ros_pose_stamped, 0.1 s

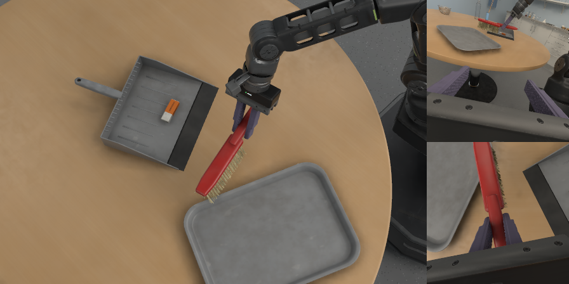R 389 -543 849, 42 -6 -91, -14 -99 0, 22. L 387 54 851, 0 -96 -27, -100 -1 4, 110. Camera 985 -222 2346, -33 -23 -92, -41 91 -8
right_pose: {position: {x: 0.3886, y: -0.5426, z: 0.8486}, orientation: {x: 0.974, y: -0.069, z: 0.215, w: 0.016}}
right_gripper: {position: 0.0216}
left_pose: {position: {x: 0.3867, y: 0.0538, z: 0.8512}, orientation: {x: 0.574, y: -0.552, z: 0.420, w: 0.436}}
left_gripper: {position: 0.1100}

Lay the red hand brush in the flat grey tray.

right_pose: {position: {x: 0.4204, y: -0.4999, z: 0.8477}, orientation: {x: 0.972, y: -0.081, z: 0.221, w: 0.017}}
right_gripper: {position: 0.0001}
left_pose: {position: {x: 0.3867, y: 0.0539, z: 0.8511}, orientation: {x: 0.573, y: -0.552, z: 0.420, w: 0.436}}
